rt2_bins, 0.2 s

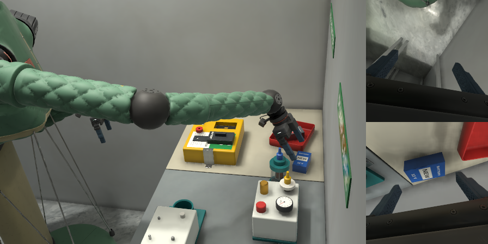R 1076 -286 879, 41 -27 -87, 56 83 0, 110. L 328 156 808, 12 -8 -99, 18 98 -6, 110. Camera 613 -1439 1774, 4 85 -52, 99 -12 -12

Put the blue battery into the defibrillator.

0 131 126 117 128 128 128 0 128 128 128 128 128 128 0
